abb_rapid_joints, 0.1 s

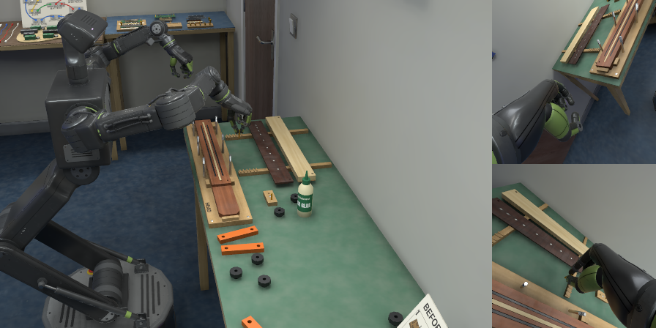R joints 112 28 -101 101 -107 74 -105, 531 -65 138, 0 0 -100, 100 3 0, 0, tips 16 38 124, 16 53 126, 6 45 66, -10 42 58, -22 41 53. L joints 128 97 -103 107 106 -80 -21, 371 438 152, 0 0 -100, -84 55 0, 7, tips 17 -31 106, 18 -62 108, 6 -44 74, -10 -40 66, -22 -39 60. Torso joints 335. Base. Camera 271 -1687 916, 15 86 -48, 99 -17 0
T_ROB_R: MoveAbsJ [111.9,28.5,-101.0,101.1,-106.8,74.3,-105.3], vmax, fine, tool0;
T_ROB_R: g_MoveTo 0.0;
T_ROB_R: Set_thumb [15.7,37.7,124.2];
T_ROB_R: Set_index [16.3,53.3,125.9];
T_ROB_R: Set_middle [6.3,44.6,65.6];
T_ROB_R: Set_ring [-9.7,42.0,58.2];
T_ROB_R: Set_little [-21.8,40.7,52.8];
T_ROB_L: MoveAbsJ [127.9,97.3,-103.4,107.0,106.1,-80.1,-20.6], vmax, fine, tool0;
T_ROB_L: g_MoveTo 6.9;
T_ROB_L: Set_thumb [17.4,-31.3,106.2];
T_ROB_L: Set_index [17.8,-62.5,107.8];
T_ROB_L: Set_middle [6.5,-43.9,73.9];
T_ROB_L: Set_ring [-10.0,-40.1,65.8];
T_ROB_L: Set_little [-21.7,-38.6,59.5];
Set_torso [334.6];
Set_base [0.0,0.0,0.0];

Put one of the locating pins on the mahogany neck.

T_ROB_R: MoveAbsJ [112.4,20.2,-100.8,98.8,-106.2,75.8,-99.5], vmax, fine, tool0;
T_ROB_R: Set_thumb [16.6,44.2,122.3];
T_ROB_R: Set_index [17.4,46.2,123.6];
T_ROB_R: Set_middle [6.3,44.6,65.5];
T_ROB_R: Set_ring [-9.7,42.1,58.1];
T_ROB_R: Set_little [-21.6,40.7,52.4];
T_ROB_L: MoveAbsJ [127.9,97.4,-103.4,107.1,106.1,-79.9,-20.6], vmax, fine, tool0;
T_ROB_L: g_MoveTo 7.1;
T_ROB_L: Set_thumb [17.3,-31.3,106.1];
T_ROB_L: Set_index [18.5,-62.6,107.8];
T_ROB_L: Set_middle [6.5,-44.0,74.1];
T_ROB_L: Set_ring [-10.0,-40.0,65.8];
T_ROB_L: Set_little [-21.2,-38.7,58.9];
Set_torso [335.6];
Set_base [-0.1,0.1,0.0];
